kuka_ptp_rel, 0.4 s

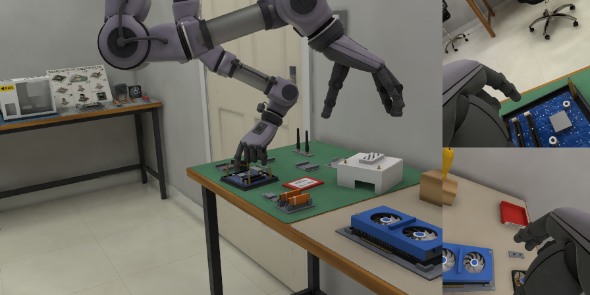R joints -14 8 119 5 -68 4, 400 -300 303, 0 0 -100, 100 0 0, 96, tips 15 -12 123, 26 105 124, 5 106 125, -16 106 122, -40 102 103. L joints -1 -7 62 13 -93 -138, 207 184 55, -8 10 -99, 75 66 1, 58, tips 14 3 124, 25 -94 126, 5 -45 64, -12 -43 58, -28 -40 52. Torso joints 763. Base. Camera 188 -1139 475, -5 96 -26, 100 3 -7

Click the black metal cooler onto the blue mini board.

L: PTP_REL {A1 -3.88, A2 -0.83, A3 11.85, A4 -0.73, A5 -7.87, A6 1.52}
L: GRIP(59.5)
L: SET_middle({middle_x 0.0, middle_y 0.6, middle_z 5.5})
L: SET_ring({ring_x 0.2, ring_y 1.7, ring_z 4.6})
L: SET_little({little_x 0.2, little_y 0.9, little_z 4.1})
